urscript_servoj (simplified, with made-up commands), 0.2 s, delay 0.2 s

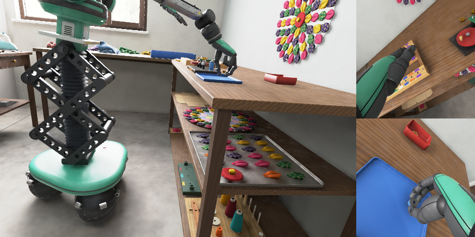R joints 84 47 -90 77 58 -48 43, 662 -270 832, 0 0 -100, 100 -3 0, 13, tips 15 34 124, 24 63 125, 6 62 125, -10 41 57, -21 40 52. L joints 18 126 -13 116 110 -40 21, 471 392 1053, -1 0 -100, -100 0 1, 29, tips 56 -104 74, 27 -143 97, 5 -153 102, -18 -145 97, -39 -121 88. Torso joints 232. Base. Camera 376 -1148 916, 12 94 -31, 99 -10 9
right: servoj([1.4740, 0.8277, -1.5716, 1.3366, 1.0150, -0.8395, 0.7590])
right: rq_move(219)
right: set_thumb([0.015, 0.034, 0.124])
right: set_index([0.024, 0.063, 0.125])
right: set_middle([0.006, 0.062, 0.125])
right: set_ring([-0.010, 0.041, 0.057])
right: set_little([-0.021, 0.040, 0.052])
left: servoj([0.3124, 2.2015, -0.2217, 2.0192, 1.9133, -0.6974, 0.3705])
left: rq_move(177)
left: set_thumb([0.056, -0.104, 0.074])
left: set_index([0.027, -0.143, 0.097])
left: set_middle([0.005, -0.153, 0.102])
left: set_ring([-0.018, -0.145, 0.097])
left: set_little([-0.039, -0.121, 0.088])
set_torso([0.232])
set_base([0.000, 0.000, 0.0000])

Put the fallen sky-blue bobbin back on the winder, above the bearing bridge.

right: servoj([1.5561, 0.9056, -1.5749, 1.6479, 0.9462, -1.0235, 0.9545])
right: rq_move(255)
right: set_thumb([0.017, 0.053, 0.117])
right: set_index([0.022, 0.053, 0.122])
right: set_middle([0.006, 0.052, 0.121])
right: set_ring([-0.010, 0.043, 0.056])
right: set_little([-0.021, 0.041, 0.051])
left: servoj([0.3110, 2.2013, -0.2210, 2.0186, 1.9128, -0.6971, 0.3707])
left: rq_move(176)
left: set_index([0.027, -0.144, 0.096])
left: set_little([-0.040, -0.123, 0.085])
set_base([0.000, 0.000, 0.0002])
